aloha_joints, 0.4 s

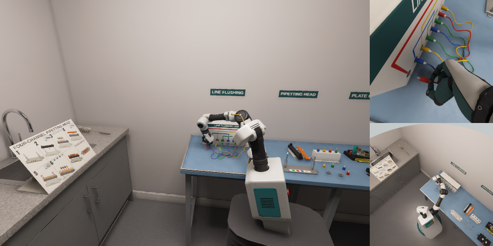R joints -12 131 72 -63 84 -11, 490 -548 45, 41 -25 -88, -91 -15 -38, 0, tips 17 36 106, 19 53 108, 7 45 63, -10 43 56, -22 42 51. Torso joints 135. Base. Camera 159 837 746, 33 -88 -34, -94 -35 0
[-0.207, 2.286, 1.253, -1.106, 1.464, -0.183, 0.00, 0.017, 0.036, 0.106, 0.019, 0.053, 0.108, 0.007, 0.045, 0.063, -0.010, 0.043, 0.056, -0.022, 0.042, 0.051, 0.135, 0.000, 0.000, 0.000]

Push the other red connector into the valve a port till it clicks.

[-0.216, 2.283, 1.255, -1.108, 1.453, -0.178, 0.00, 0.018, 0.040, 0.105, 0.020, 0.049, 0.106, 0.006, 0.044, 0.067, -0.010, 0.042, 0.060, -0.021, 0.040, 0.054, 0.135, 0.000, 0.000, 0.000]
